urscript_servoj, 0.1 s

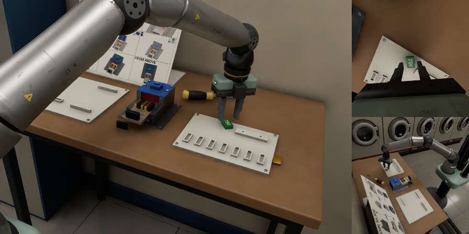R joints 16 56 -16 60 15 67 112, 659 -272 42, 0 0 -100, 60 -80 0, 37. Torso joints 478. Camera -150 -404 513, 80 29 -52, 38 -92 7
servoj([0.2779, 0.9691, -0.2844, 1.0389, 0.2577, 1.1617, 1.9533])
rq_move(169)
set_torso([0.478])

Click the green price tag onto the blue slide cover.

servoj([0.2769, 0.9697, -0.2845, 1.0441, 0.2568, 1.1548, 1.9504])
